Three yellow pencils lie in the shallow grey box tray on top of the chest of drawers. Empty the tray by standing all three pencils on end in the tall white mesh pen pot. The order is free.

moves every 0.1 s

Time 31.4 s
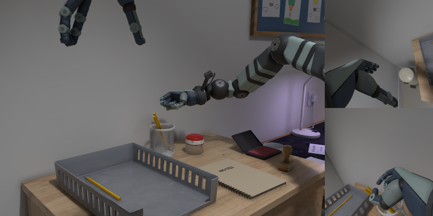C512 R505552502444540428419491558008t515524591i515552592m505537557r492534551e590504481 L480500369499600499600501493081t513510603i518411604m503411605r489410602e564460326

R497491473516488500500t499494499m500500504r500500504
R494492470516488500500t499498499m500499503
R492494468516488500500t500501500
R492497467516488500500m500500501
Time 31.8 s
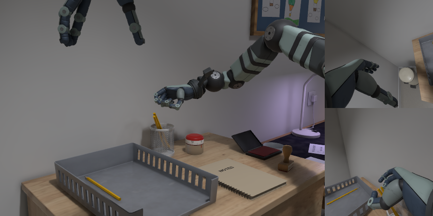C512 R503550492455555430411481541017t514519590i514559591m505536561r492534555e584495476 L480500368499600499600501493081t513510603i518411604m503411605r489410602e564460326

R491500466516488500500
R489504466515489500500
R488506466516489500500
R488509467516488500500
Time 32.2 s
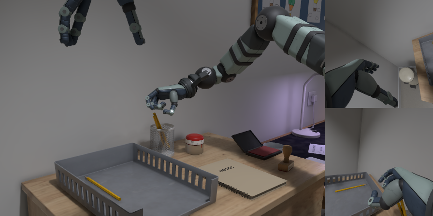C512 R498552477468573439405473517016t514520590i514559591m505537562r492534555e574487468 L480500369499600499600501493081t513510603i518411604m503411605r489410602e564460326

R487512468516488500500
R486515468515489500500
R485517467516488500500
R486519468516488500500
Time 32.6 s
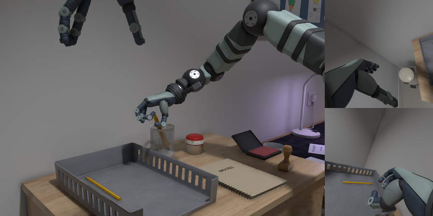C512 R493558465477584451404472497016t514520590i514559591m505537562r492534555e563485458 L480500368499600499600501493081t513510603i518411604m503411605r489410602e565460326

R485520468516488501500
R484521468516489500500
R484522467516489500500
R484523467516489500500
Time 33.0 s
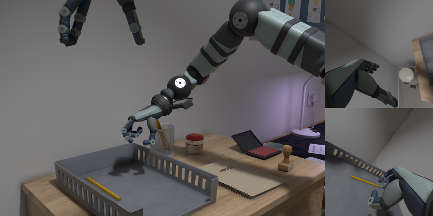C512 R485568453485594469407476473016t514520590i514559591m505537562r492534555e552486446 L480500369499600499600501493081t513510603i518411604m503411605r489410602e565460326

R484523469515488500500
R484522469516488500500
R485522470516489500500
R487521471516489501500
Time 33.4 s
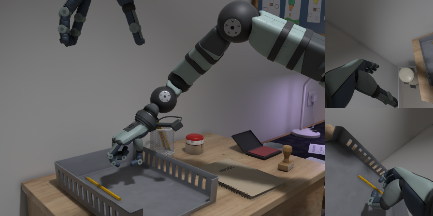C512 R477579439489599492414487450016t514520590i514559591m505537562r492534555e544490432 L480500369499600499600501493081t513510603i518411604m503411605r489410602e565460326

R489520475515489500500
R492517480514490500500
R495514486511492500500
R498511492507495501500
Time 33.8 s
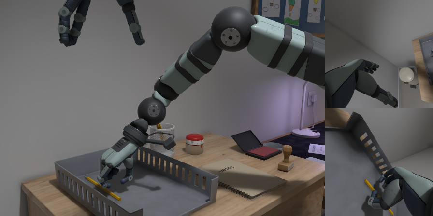C512 R473587431489599511423498437016t514520590i514559591m505537562r492534555e539494421 L480500368499600499600501493081t513510603i518411604m503411605r489410602e565460326

R499509496503497500500
R500505498501499500500
R501501499
hold
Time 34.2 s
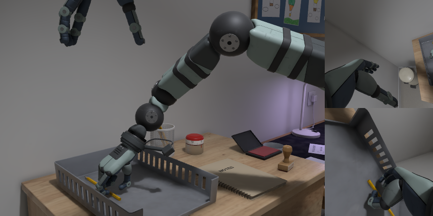C512 R472590431489598513424500435016t514520590i514559591m505537562r492534555e538496420 L480500369499600499600501493081t513510603i518411604m503411605r489410602e565460326

hold
hold
hold
R501499500
R501500501
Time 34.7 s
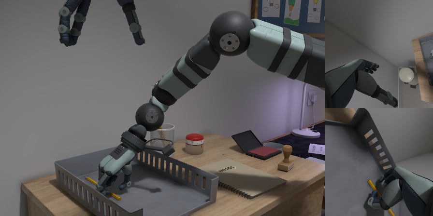C512 R473590431488598513424500435016t514520590i514559591m505537562r492534555e538496420 L480500368499600499600501493081t513510603i518411604m503411605r489410602e565460326

hold
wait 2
R501500499i500499500
R501502499t500503499i500497499m500500499r500500499
R501503499t500501500i500499500m500500501r500499500
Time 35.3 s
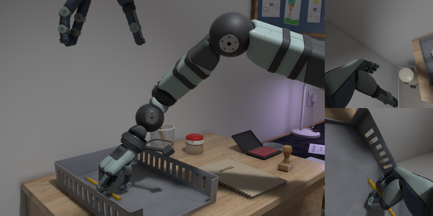C512 R473591431488598513424500435015t514520590i514558591m505537562r492534555e538497420 L480500368499600499600501493081t513510603i518411604m503411605r489410602e565460326

R501504499t500503499i500497499m500500499
R501505500t500500501i500500501m500500501
R501505500
R501504499i500501501
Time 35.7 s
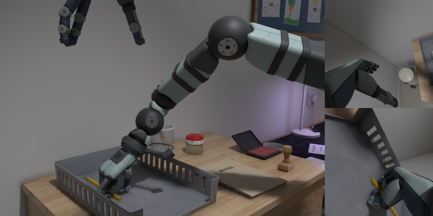C512 R473593431489598513424500435013t514522590i514557591m505537562r492533555e537499421 L480500368499600499600501493081t513510603i518411604m503411605r489410602e565460326

R501504499
R501499499
hold
Ri499501500
